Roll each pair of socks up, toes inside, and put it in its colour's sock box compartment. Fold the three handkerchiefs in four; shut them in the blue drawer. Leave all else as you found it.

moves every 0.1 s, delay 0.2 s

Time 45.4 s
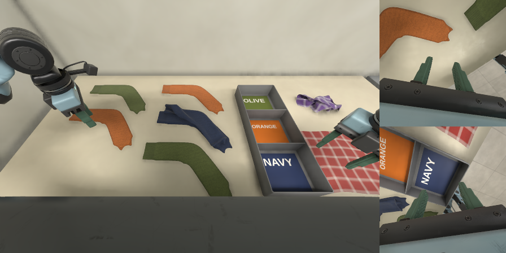C554 R600590288500600500556500417065e645540225 L420590320500600499554499416043e365539265 E500554

L526503523504489498500
L532504528505486498500
L533506531505484497500
L532510531505484497497
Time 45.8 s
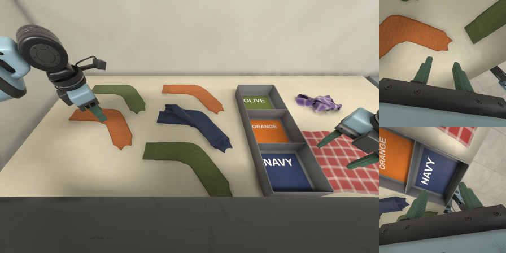C554 R600589288500600500556500417065e645540225 L430590328502600505566502425043e371538274 E500554

L531512530506484497500
L530513529506484497500
L528515529506484497500e523505520
L527517529506484497500
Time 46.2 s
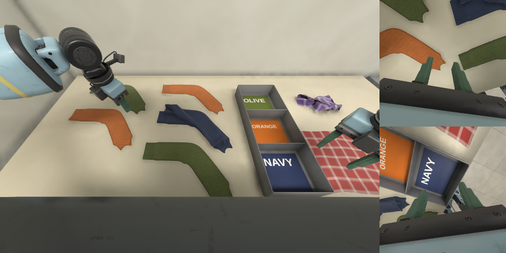C554 R600589288500600500556500417065e645540225 L444595341504599513583504444040e382540284 E500554

L526518528506484497500
L524520527505484497497
L523521527505485497500
L522521527506485497500
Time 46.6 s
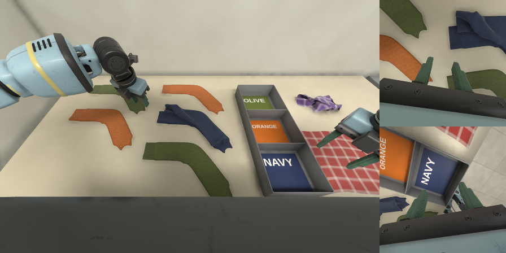C554 R600589288500600500556500417065e645540225 L455603353504597522594504466037e393544292 E500554

L521522527506484497500
L520523527506484498500
L520524526505487498500e531511511
L518525525504490498500
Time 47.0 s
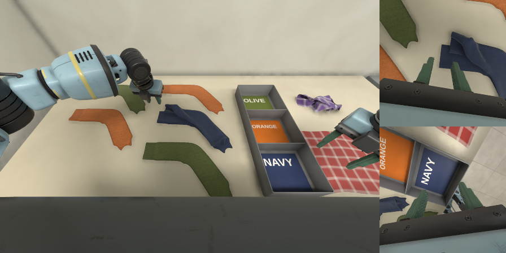C554 R600589288500600500556500417065e645540225 L465613365502595530599502489037e405550298 E500554

L516529524503494499500
L515534522501498500500
L511530518
L507522513
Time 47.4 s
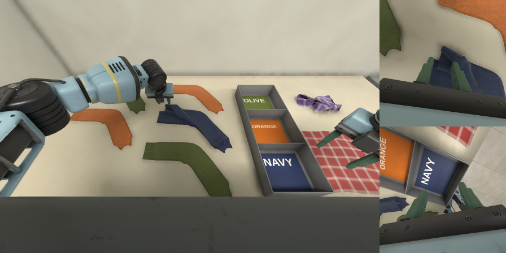C554 R600589288500600500556500417065e645540225 L472623374500594534600500499037e416555301 E500554

L503511507
hold
L500500500
hold
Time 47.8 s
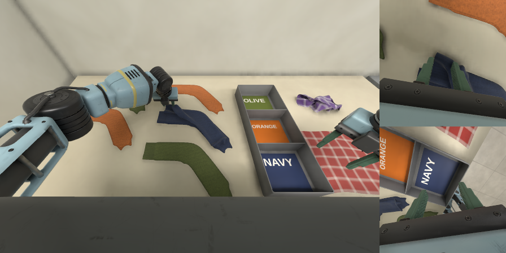C554 R600589288500600500556500417065e645540225 L475631378500594534600500499037e427561301 E500554

L500501500
L500503500
L500505500
L500506500
L499505500
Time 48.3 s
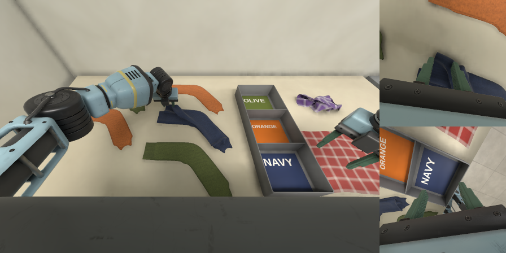C554 R600589288500600500556500417065e645540225 L475632378500594534600500499037e427562301 E500554

L500505500
L500506500
L500506500
L500506500
